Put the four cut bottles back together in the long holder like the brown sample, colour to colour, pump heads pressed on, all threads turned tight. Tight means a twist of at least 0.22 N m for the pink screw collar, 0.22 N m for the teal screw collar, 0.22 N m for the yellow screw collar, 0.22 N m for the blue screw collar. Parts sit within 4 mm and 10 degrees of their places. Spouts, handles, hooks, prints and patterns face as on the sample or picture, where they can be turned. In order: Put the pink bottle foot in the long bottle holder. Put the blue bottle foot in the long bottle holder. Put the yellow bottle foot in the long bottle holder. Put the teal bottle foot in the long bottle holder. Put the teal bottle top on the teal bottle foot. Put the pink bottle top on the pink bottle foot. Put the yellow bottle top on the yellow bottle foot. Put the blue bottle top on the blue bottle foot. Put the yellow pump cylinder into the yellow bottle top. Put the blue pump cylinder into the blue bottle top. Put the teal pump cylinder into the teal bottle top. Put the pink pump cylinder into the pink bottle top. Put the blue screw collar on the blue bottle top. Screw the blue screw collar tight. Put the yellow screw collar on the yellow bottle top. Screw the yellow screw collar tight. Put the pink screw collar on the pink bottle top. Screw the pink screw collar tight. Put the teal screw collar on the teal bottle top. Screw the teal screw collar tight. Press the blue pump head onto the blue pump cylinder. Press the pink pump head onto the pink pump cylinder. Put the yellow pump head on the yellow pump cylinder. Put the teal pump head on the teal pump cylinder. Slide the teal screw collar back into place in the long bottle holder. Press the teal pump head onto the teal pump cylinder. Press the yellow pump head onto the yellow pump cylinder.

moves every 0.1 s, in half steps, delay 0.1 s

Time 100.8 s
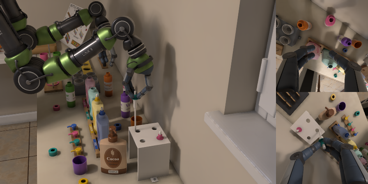C527 R500622507489599504406489533003t500489645i512511646m488508646e414606501 L467638612500600500564500423037t500527645i512474646m488474646e375609608

R426462611501490503500
R424468616501490503500
R422470616502490501500
R424472615500490500500
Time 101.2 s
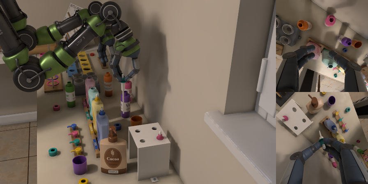C527 R489617524489599503405488528003t500489645i512511646m488508646e411607505 L467638612500600500564500423037t500527645i512474646m488474646e375609608

R424472615500488500500
R424472615502488501500
R422470614502490501500
R422470614501490503500
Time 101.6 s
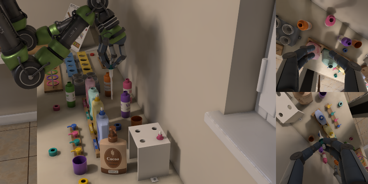C527 R475612546489599503403489521003t500489645i512511646m488508646e406608513 L467638612500600500564500423037t500527645i512474646m488474646e375609608

R422470616500490500500
R424470616503488499500
R424474616503488497500
R426484611504486495500
